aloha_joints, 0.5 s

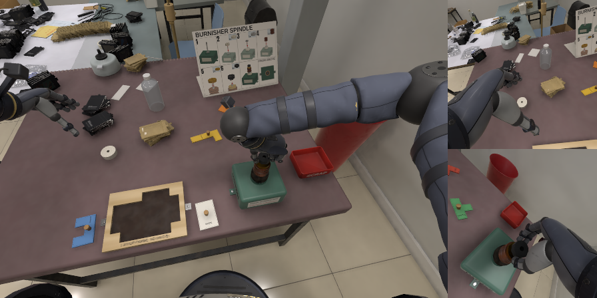R joints 91 18 -111 105 70 -104 156, 476 -109 202, 0 0 -100, 39 -92 0, 32, tips 15 21 125, 24 68 126, 6 68 126, -10 40 66, -21 39 59. L joints 87 90 -93 111 71 -44 63, 520 420 308, 18 -38 -91, -90 -43 0, 96, tips 15 12 123, 21 -106 124, 4 -106 125, -13 -107 122, -28 -104 102. Torso joints 794. Base. Head 2 53. Camera 124 2 711, 60 2 -80, 3 -100 0
[1.523, 1.572, -1.619, 1.940, 1.237, -0.766, 1.103, 1.00, 0.015, 0.012, 0.123, 0.021, -0.106, 0.124, 0.004, -0.106, 0.125, -0.013, -0.107, 0.122, -0.028, -0.104, 0.102, 1.581, 0.310, -1.933, 1.828, 1.218, -1.811, 2.719, 0.34, 0.015, 0.021, 0.125, 0.024, 0.068, 0.126, 0.006, 0.068, 0.126, -0.010, 0.040, 0.066, -0.021, 0.039, 0.059, 0.794, 0.000, 0.000, 0.000, 0.027, 0.931]

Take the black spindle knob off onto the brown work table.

[1.522, 1.572, -1.620, 1.938, 1.238, -0.764, 1.103, 1.00, 0.015, 0.012, 0.123, 0.021, -0.106, 0.124, 0.004, -0.106, 0.125, -0.013, -0.107, 0.122, -0.028, -0.104, 0.102, 1.700, 0.551, -2.110, 2.142, 0.745, -1.323, 1.997, 0.16, 0.016, 0.037, 0.121, 0.023, 0.060, 0.123, 0.006, 0.063, 0.123, -0.010, 0.040, 0.060, -0.020, 0.040, 0.055, 0.795, 0.000, 0.000, 0.000, 0.026, 0.929]
